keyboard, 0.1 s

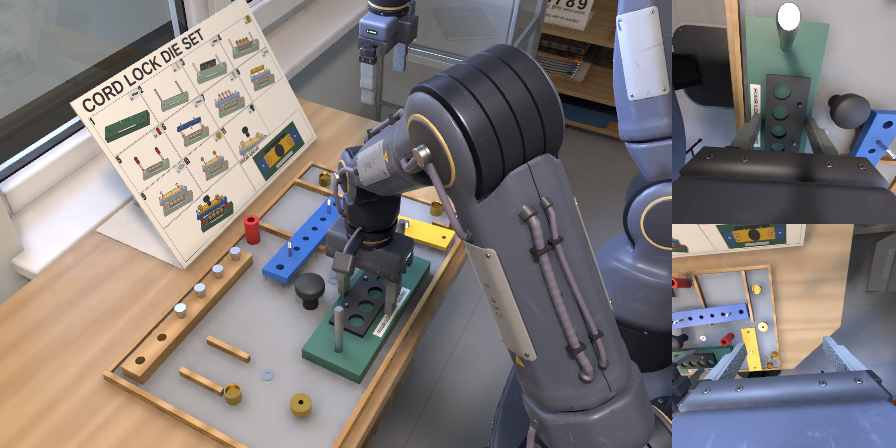R 80 529 942, 0 100 0, 47 0 88, 110. L 45 697 619, 0 100 0, -87 0 49, 64. Base. Camera 740, 0 67 74, 100 0 0

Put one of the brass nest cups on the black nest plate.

L> r2 z4
